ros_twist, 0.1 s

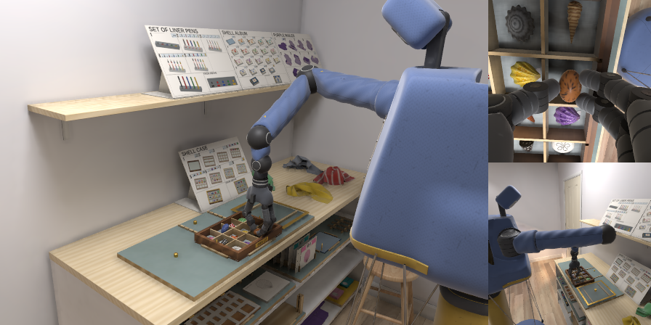R 585 -100 71, 0 1 -100, -99 11 0, 19, tips 0 -23 177, 15 20 178, -15 19 178. Base. Camera -80 1105 772, 50 -81 -30, -85 -53 3

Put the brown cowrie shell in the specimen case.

twist: {linear: {x: 0.000, y: 0.000, z: 0.000}, angular: {x: 0.00, y: 0.00, z: 0.00}}
gripper: {position: 0.022}
thumb: {thumb_x: 0.000, thumb_y: 0.000, thumb_z: 0.000}
index: {index_x: 0.000, index_y: 0.000, index_z: 0.000}
middle: {middle_x: 0.000, middle_y: 0.000, middle_z: 0.000}
cmd_vel: {linear: {x: 0.000, y: 0.000}, angular: {z: 0.00}}
